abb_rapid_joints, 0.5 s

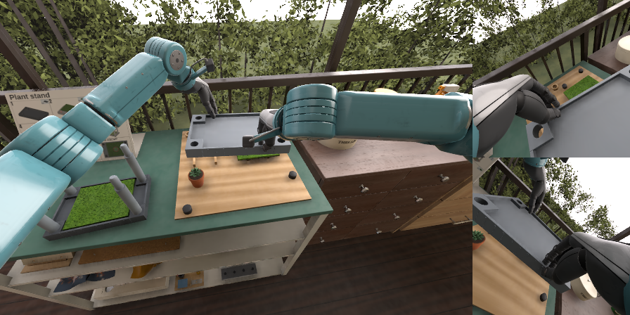R joints 100 33 -88 120 46 -85 84, 507 -79 257, 21 2 -98, 97 8 21, 1, tips 16 37 123, 24 53 125, 6 53 125. L joints 87 14 -57 56 59 -75 45, 671 76 255, -11 -35 -93, -99 -4 13, 1, tips 16 -39 124, 24 -55 125, 6 -56 124. Torso joints 338. Base. Head 0 44. Camera 141 -3 558, 72 0 -69, 0 -100 0
T_ROB_R: MoveAbsJ [99.9,33.1,-88.3,120.4,46.2,-85.4,84.0], vmax, fine, tool0;
T_ROB_R: g_MoveTo 0.8;
T_ROB_R: Set_thumb [15.7,37.0,123.5];
T_ROB_R: Set_index [24.3,52.8,125.4];
T_ROB_R: Set_middle [5.9,52.7,125.2];
T_ROB_L: MoveAbsJ [86.6,13.7,-56.7,56.1,59.1,-75.3,44.9], vmax, fine, tool0;
T_ROB_L: g_MoveTo 1.0;
T_ROB_L: Set_thumb [16.0,-39.5,124.4];
T_ROB_L: Set_index [23.7,-55.3,125.2];
T_ROB_L: Set_middle [6.1,-55.6,124.4];
Set_torso [337.7];
Set_base [0.0,0.0,0.0];
Set_head [0.0,43.6];

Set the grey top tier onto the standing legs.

T_ROB_R: MoveAbsJ [99.8,33.0,-88.4,120.4,46.1,-85.5,84.2], vmax, fine, tool0;
T_ROB_R: g_MoveTo 0.0;
T_ROB_R: Set_thumb [17.0,53.7,117.3];
T_ROB_R: Set_index [21.8,44.0,121.9];
T_ROB_R: Set_middle [5.3,43.9,120.9];
T_ROB_L: MoveAbsJ [86.4,14.0,-56.6,56.3,59.1,-75.1,44.9], vmax, fine, tool0;
T_ROB_L: g_MoveTo 0.0;
T_ROB_L: Set_thumb [17.2,-58.6,116.6];
T_ROB_L: Set_index [21.6,-45.7,121.4];
T_ROB_L: Set_middle [5.6,-48.1,120.7];
Set_base [-23.4,110.8,2.9];
